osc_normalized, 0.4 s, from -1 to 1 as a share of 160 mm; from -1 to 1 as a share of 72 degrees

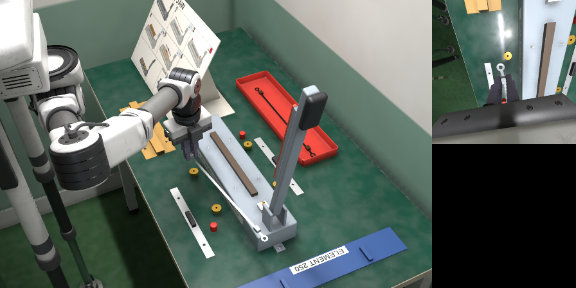R 524 -79 119, 1 0 -100, 95 30 1, 11. Base. Camera 359 -1028 1055, 17 71 -69, 96 -27 -3

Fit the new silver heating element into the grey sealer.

[0.113, 0.558, 0.000, -0.002, 0.002, -0.085, 0.87, 0.000, 0.000, 0.000]
